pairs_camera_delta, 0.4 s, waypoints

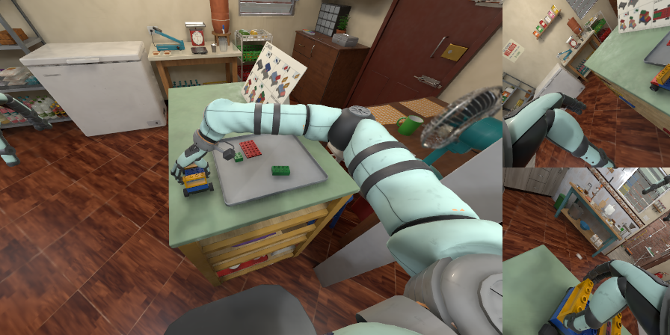R -167 30 492, -4 69 73, -95 20 -25, 59, tips 13 3 104, 18 75 105, 3 75 105. L -392 -48 295, -4 67 74, 28 72 -63, 81, tips 13 10 103, 18 -89 104, 3 -89 105. Base. Head -17 41. Camera 480, 4 -67 -74

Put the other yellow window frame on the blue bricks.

R: position x=+0 y=+0 z=+1 rotation rx=-0.2 ry=-0.3 rz=-0.4 grip=+7 thumb thumb_x=+0 thumb_y=-3 thumb_z=+0 index index_x=+0 index_y=+3 index_z=+0 middle middle_x=+0 middle_y=+4 middle_z=+0 | L: position x=+0 y=+0 z=+0 | base forward=+0 left=+0 turn_left=+0.0
